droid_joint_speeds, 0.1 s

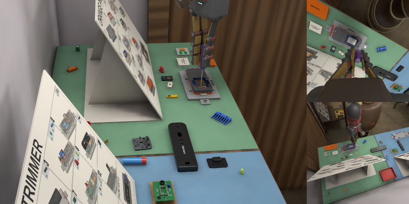R joints 45 9 36 102 1 32 118, 376 -339 916, 1 0 -100, -28 96 0, 14. Torso joints 243. Base. Camera 839 571 1418, -29 -80 -53, -94 33 2

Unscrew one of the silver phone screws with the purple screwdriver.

[-0.01, -0.01, 0.00, 0.00, -0.01, -0.01, -0.97, 0.96, 0.000, 0.000, 0.000, 0.00]
